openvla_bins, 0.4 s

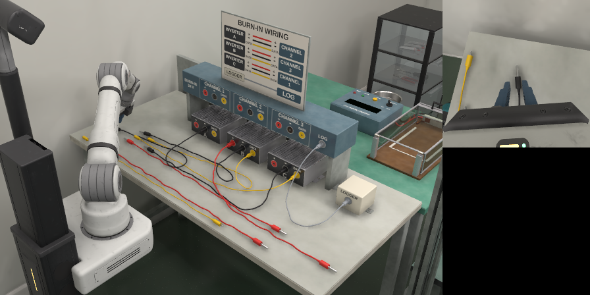R -459 -114 2313, -37 66 65, 48 -46 74, 25. Camera 1173, -1 -85 -53

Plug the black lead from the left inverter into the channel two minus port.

126 144 142 128 130 129 57
